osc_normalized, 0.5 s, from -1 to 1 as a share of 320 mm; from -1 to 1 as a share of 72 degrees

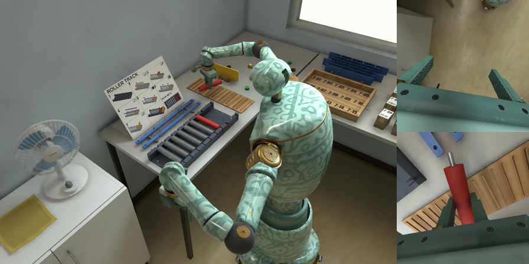R 555 -449 889, 0 -1 -100, 77 -64 1, 29. L 362 443 968, 1 -1 -100, -97 25 -1, 110. Base. Camera 5 1026 1998, 29 -67 -69, -93 -35 -5

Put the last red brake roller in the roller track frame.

[-0.152, 0.352, -0.011, -0.001, -0.001, -0.515, 1.00, 0.000, 0.000, 0.000, 0.000, 0.000, 0.000, -1.00, 0.000, 0.000, 0.000]
